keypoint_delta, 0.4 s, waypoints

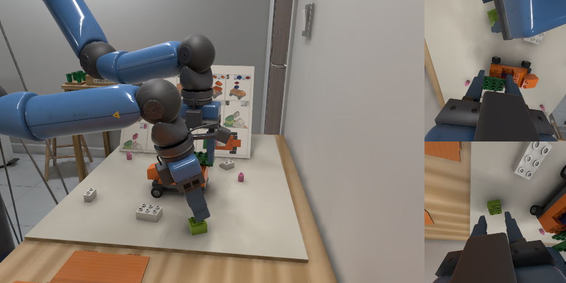R -24 332 508, 28 96 9, -32 0 95, 42. L -27 277 631, 1 100 -1, -99 2 17, 47. Base. Camera 396, 1 36 93, 100 -1 0

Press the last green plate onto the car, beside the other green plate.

R500500500500500499501500500 L514512493506499498487501507 B500500500
